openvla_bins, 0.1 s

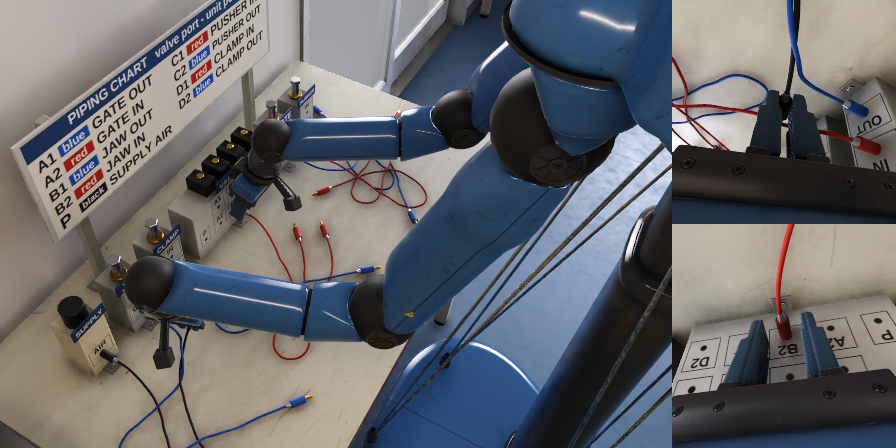R -183 -35 1306, -34 48 81, -49 65 -59, 34. L -247 163 1107, 2 36 93, -98 -17 9, 12. Base. Camera 1030, 4 -65 -76

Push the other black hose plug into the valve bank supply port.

139 121 121 128 122 121 92 134 114 137 130 108 104 19 128 128 128
